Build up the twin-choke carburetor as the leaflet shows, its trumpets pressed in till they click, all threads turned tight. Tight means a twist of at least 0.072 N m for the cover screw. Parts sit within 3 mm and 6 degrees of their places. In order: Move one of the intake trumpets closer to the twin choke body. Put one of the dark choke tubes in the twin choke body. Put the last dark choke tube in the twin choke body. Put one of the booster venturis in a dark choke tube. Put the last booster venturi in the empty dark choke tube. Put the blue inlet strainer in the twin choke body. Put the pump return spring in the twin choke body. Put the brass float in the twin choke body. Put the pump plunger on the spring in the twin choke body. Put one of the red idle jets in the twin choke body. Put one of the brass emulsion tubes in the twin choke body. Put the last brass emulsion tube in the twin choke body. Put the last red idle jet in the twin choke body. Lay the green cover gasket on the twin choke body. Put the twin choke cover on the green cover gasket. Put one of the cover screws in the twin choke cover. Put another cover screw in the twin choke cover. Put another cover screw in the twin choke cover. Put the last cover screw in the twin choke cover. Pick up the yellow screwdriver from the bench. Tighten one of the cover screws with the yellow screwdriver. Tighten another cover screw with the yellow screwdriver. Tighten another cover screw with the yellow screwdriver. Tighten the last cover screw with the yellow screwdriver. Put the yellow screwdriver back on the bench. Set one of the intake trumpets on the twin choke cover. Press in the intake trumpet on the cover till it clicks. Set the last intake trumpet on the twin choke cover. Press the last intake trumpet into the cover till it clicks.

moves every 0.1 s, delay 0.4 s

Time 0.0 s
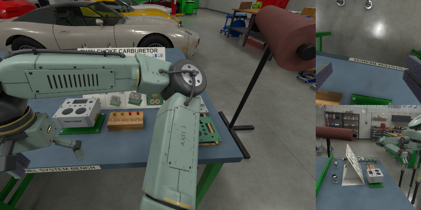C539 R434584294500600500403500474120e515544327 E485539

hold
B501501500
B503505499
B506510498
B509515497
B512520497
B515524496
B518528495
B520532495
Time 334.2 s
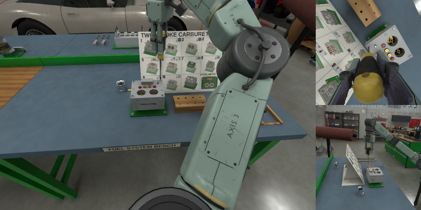C545 R502552382501600500452500412030e545532314 E513545

R501501500500553500500
R501501500500549500500
R501501500499532500500
hold
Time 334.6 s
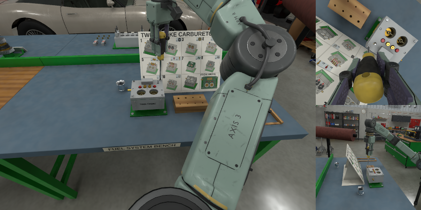C545 R502553382500600500411500454030e545529312 E513545

hold
hold
R501501499500526499500
R501501499500546499500
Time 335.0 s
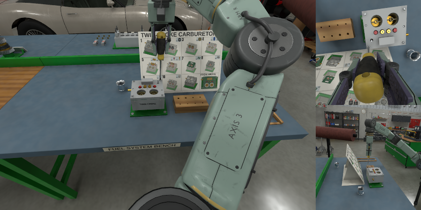C545 R503553382500600500400500508030e544527311 E513545

R501501499500535500500
R501501500499515500500
hold
hold
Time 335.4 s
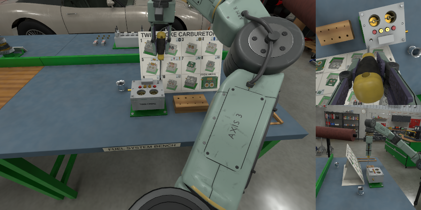C545 R503553382500600500405500531030e545526310 E513545

R500501499500526499500e501503502
R500501499500547499500
R501501499499537500500
R501501500499516500500
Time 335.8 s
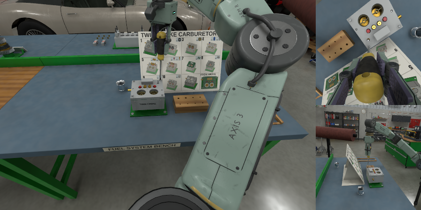C545 R503553382500600500413500550030e545526309 E513545

hold
hold
R501497500499500499500
R501494499499493499500
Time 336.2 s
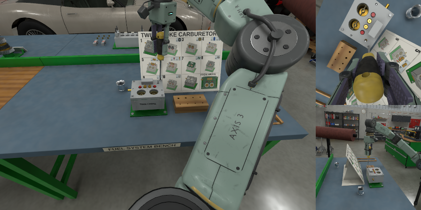C545 R503553382500600500441500581030e545526309 E513545

R501490494500477499500
R501489489500460500500
R503494486500450500500
R504498483500445500500e515508496
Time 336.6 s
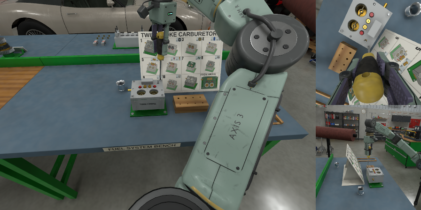C545 R503553382500600500442500582030e545526310 E513545

R502499482499445500500e514505493
R499499481499445500500e511502493
R494500484499446500500e508502495
R490500486500445500500e505502497
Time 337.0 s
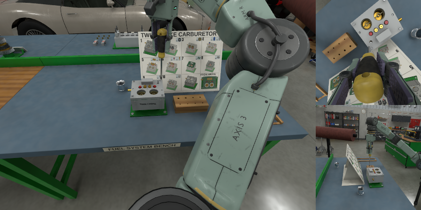C545 R504549378501600500410500543030e547528310 E513545

R486500488500444500500e501501500
R484500490499445500500e498501502
R483500491499445500500e496500503
R483500491500445500500e496501503
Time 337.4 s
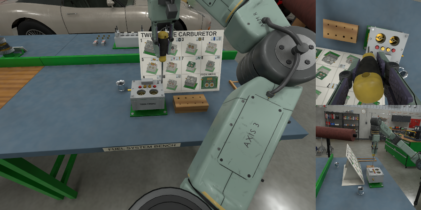C545 R503549370501600500407501464030e552530307 E513545

R483499491500446501500e496501503
R484499491500446501500e496500504
R484500492500446500500e495500504
R483500491500444500500e494500505
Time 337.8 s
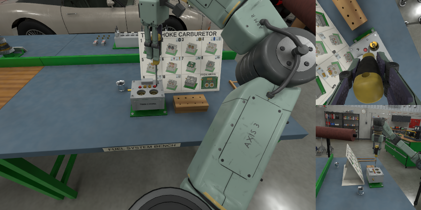C545 R496549365501600500474500404030e551530308 E513545

R483500491500445500500e494500505
R484499491500445500500e494500505
R484500491500445500500e493501506
R484500492500446500500e493500505
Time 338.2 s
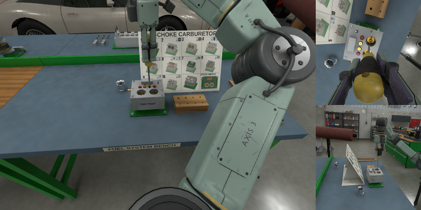C545 R489549361500600500552500414030e549530310 E513545

R483500492500444501500e493500505
R483500491500445501500e492500505
R485502492500451500500e493501505
R488502493500459500500e494502505
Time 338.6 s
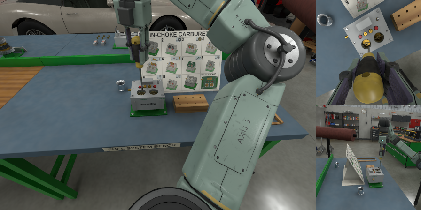C545 R482549357500600500598500479030e547531312 E513545

R493501496500475500500e497502504
Re499501502
hold
hold
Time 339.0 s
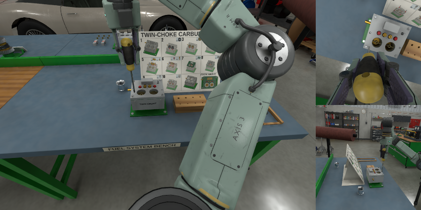C545 R475550354500600500586500552030e544531314 E513545

R501502499500500500500
R502504498
R502506499
R501506500500504500500
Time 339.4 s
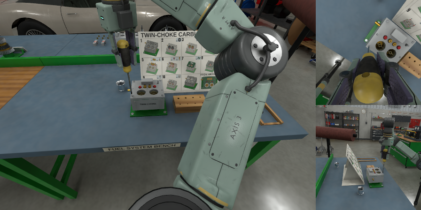C545 R474550353500600500577500564030e544531314 E513545

R500504500499523500500e502492492
R499501500499544500500e501482486
R499501500500554499500e500489492
R499501500500556499500
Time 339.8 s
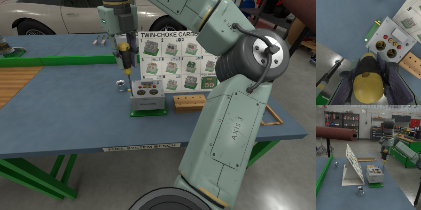C545 R474552353499600500578500563030e545533314 E513545

R499501501499556500500e499498499
R500501501499557500500e499503503
R500501501499556500500e498505505
R500501501499556499500e498500500
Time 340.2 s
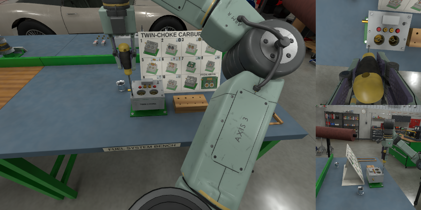C545 R474552353500600501600500496030e545527310 E513545

R500501501499556499500e498500500
R501501501500557499500e499502502
R501501501499556499500e500499500
R502501501499557500500e500500500
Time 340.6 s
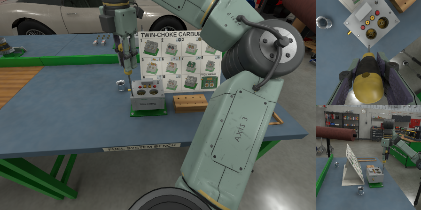C545 R474552353499600500563501423030e545528311 E513545

R502501501499557500500e500498498
R502501501499557499500e500499499
R501501500499557499500e499502502
R501501500500556499500e500500500
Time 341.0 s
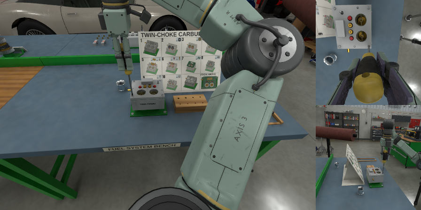C545 R474552354500600501496501400030e545528311 E513545

R502501500500556499500e501499499
R502501499500557499500e501502501
R502501499500557499500e500500499
R501501499499557499500e500499499
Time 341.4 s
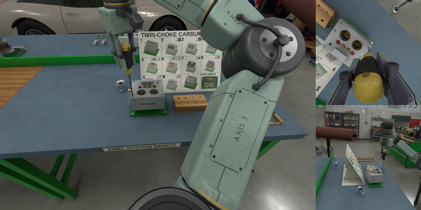C545 R474552354500600500417500444030e545527310 E513545

R501501499499557499500e500501501
R501501498499557499500e500499499
R501501498499556499500e500498499
R500501498499557499500e500501501
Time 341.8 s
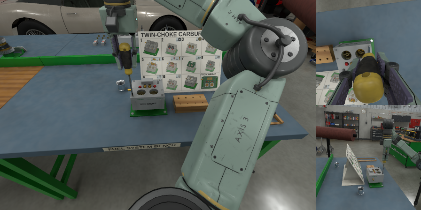C545 R475552354499600500403499524030e546527310 E513545

R500501499499557499500
R500501499499553499500e499491493
R500501499499534499500
hold
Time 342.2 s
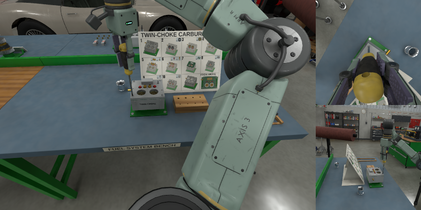C545 R475553353499600500453499588030e546528310 E513545

R500501499499502499500
hold
hold
R501497500
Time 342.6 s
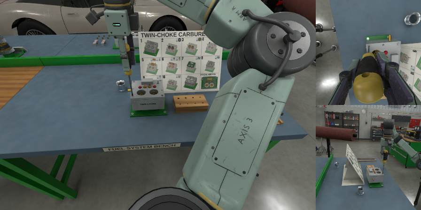C545 R475553353499600500502500600030e546525308 E513545

R501494500499495500500
R500494500499475500500
R500498501500455500500
R500500502500444500500e497521517
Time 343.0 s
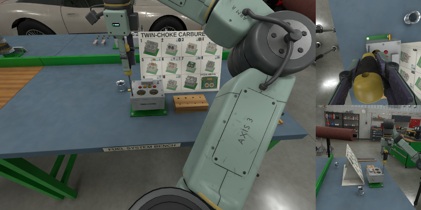C545 R475552353500600500503500600030e546525308 E513545

R500500501500442500500e498512509
R500500501500442500500e498503503
R500499501501442500500e499499501
R499500501500441500500e499499500
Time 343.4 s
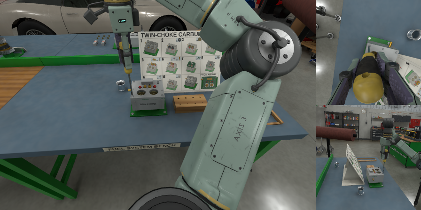C545 R475551353500600499449500586030e545531313 E513545

R499500501500442500500e499499500
R499500501500442500500e499500500
R499499500500442500500e499500501
R499500500500441500500e499500501
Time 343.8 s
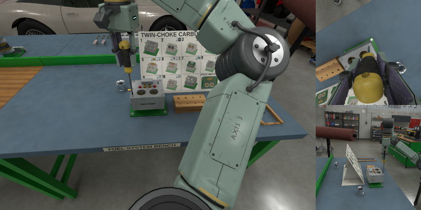C545 R475551354500600500402500518030e544532314 E513545

R499500500500442500500e500500500
R499500500500442500500e500501500
R498499500500441500500e500500500
R498500499500441500500e500500500
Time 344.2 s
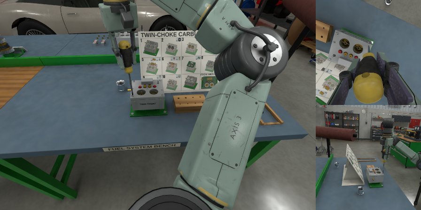C545 R475551354500600500416500446030e544532314 E513545

R499500499500441500500e500501500
R500500499500442500500e501501500
R500499499500442500500e501500500
R500499499500441500500e501500500
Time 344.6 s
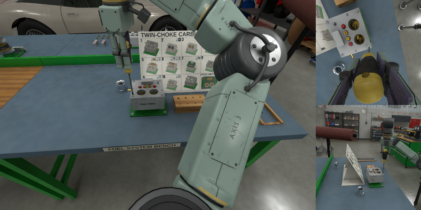C545 R474551354500600500487500401030e544532314 E513545

R500500499500442500500e501501499
R500500499500441500500e501500499
R500501498500444500500e501500499
R500503499500466500500
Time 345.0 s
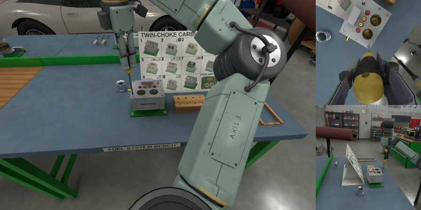C545 R474551353500600500574500433030e544532315 E513545

R501506500500491500500
R500505501500522500500e503492493
R500502501500545500500e502481485
R500501501500556500500e500486490
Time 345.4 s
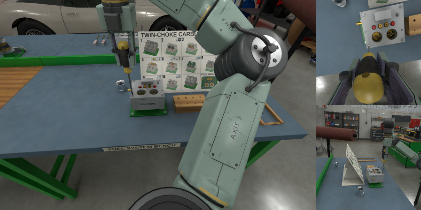C545 R474551353500600500600500496030e544532314 E513545

R500501501500558500500e499494496
R500501502499559500500e499498499
R501501502499559499500e499501502
R501501501500559499500e499501502
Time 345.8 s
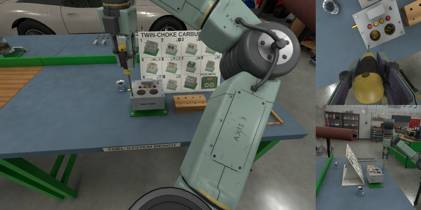C545 R474552353499600501586501448030e545528311 E513545

R501501501500558499500e500499499
R502501501500559500500e500501500
R502501501499559500500e500499499
R502501500499558499500e499497498
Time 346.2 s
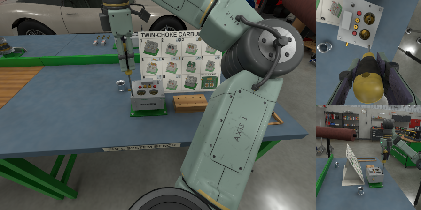C545 R474553354500600501516501401030e545528311 E513545

R501501500500558499500e499500501
R501501499500559499500e500501501
R501501500500558500500e500499499
R502501500500559500500e501501500
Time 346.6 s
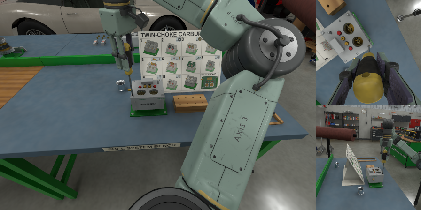C545 R474552354500600500436500423030e545527310 E513545

R501501499499558499500e500502502
R501501499499558499500e500499500
R501501498500559499500e500499499
R501501498500559499500e501502500
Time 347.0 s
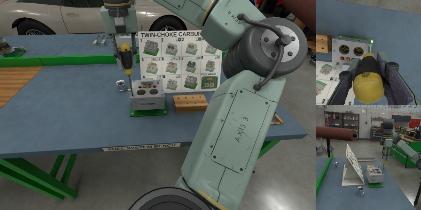C545 R475552354500600500400500500030e545528310 E513545

R501501499499558499500e500500500
R500501499499557499500e499498499
R500501499499554499500
R500501499499535499500
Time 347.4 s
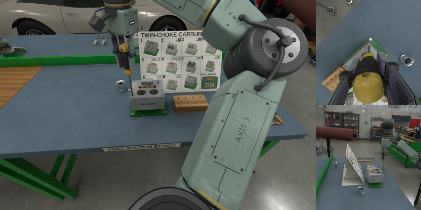C545 R475553353500600501435499576030e546528310 E513545

R500501499499513499500
hold
hold
R501497499
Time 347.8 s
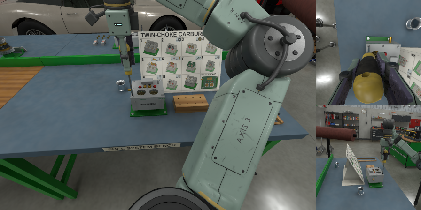C545 R475553353499600500500500600030e546525308 E513545

R501494500499496500500
R500494500499476500500
R500498501500454500500
R500500501500443500500e498520517
